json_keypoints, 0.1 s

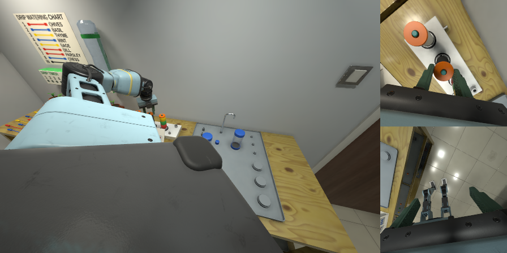R 325 -168 348, 0 0 -100, 0 -100 0, 110. L 157 827 147, -2 18 -98, 100 8 -1, 41. Base. Head 66 39. Camera 114 78 608, 32 71 -63, 91 -41 0
{"right": {"points": [324.6, -168.2, 468.2, 325.2, -102.9, 348.3, 325.1, -232.9, 348.0]}, "left": {"points": [158.9, 805.6, 264.8, 187.1, 829.1, 146.5, 126.0, 824.1, 146.8]}, "base": [0.0, 0.0, 0.000], "head": [1.151, 0.686]}

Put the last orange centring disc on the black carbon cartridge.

{"left": {"points": [158.9, 805.5, 264.8, 193.5, 829.5, 146.4, 119.4, 823.5, 146.9]}}
